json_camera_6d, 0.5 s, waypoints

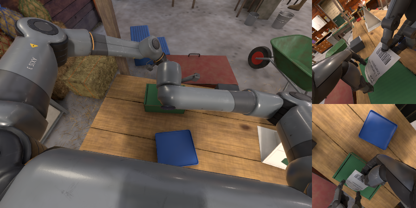R 71 -57 574, 11 -38 92, -4 92 38, 0, tips 17 47 121, 25 58 124, 6 58 123, -14 43 56. L 77 -114 661, -1 58 82, -100 -6 3, 43, tips 17 -5 125, 27 -87 126, 6 -43 68, -13 -41 60. Base. Head 9 59. Camera 634, 0 -52 -86
{"right": {"position": [0.071, -0.057, 0.574], "rotation": [0.993, 0.081, -0.083, -0.043, 0.922, 0.385], "gripper": 0.000, "thumb": [0.017, 0.047, 0.121], "index": [0.025, 0.058, 0.124], "middle": [0.006, 0.058, 0.123], "ring": [-0.014, 0.043, 0.056]}, "left": {"position": [0.077, -0.114, 0.661], "rotation": [-0.065, 0.815, -0.575, -0.998, -0.056, 0.032], "gripper": 0.043, "thumb": [0.017, -0.005, 0.125], "index": [0.027, -0.087, 0.126], "middle": [0.006, -0.043, 0.068], "ring": [-0.013, -0.041, 0.060]}, "base": [0.000, 0.000, 0.000], "head": [0.153, 1.030]}

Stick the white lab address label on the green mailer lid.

{"right": {"position": [0.070, -0.039, 0.608], "rotation": [0.993, 0.083, -0.083, -0.045, 0.922, 0.384], "gripper": 0.000, "thumb": [0.021, 0.069, 0.109], "index": [0.024, 0.044, 0.118], "middle": [0.006, 0.047, 0.117], "ring": [-0.013, 0.043, 0.056]}, "left": {"position": [0.077, -0.137, 0.664], "rotation": [-0.065, 0.815, -0.576, -0.998, -0.057, 0.032], "gripper": 0.026, "thumb": [0.017, -0.017, 0.124], "index": [0.026, -0.071, 0.125], "middle": [0.006, -0.044, 0.075], "ring": [-0.013, -0.041, 0.067]}, "base": [0.000, 0.000, 0.000], "head": [0.153, 1.030]}
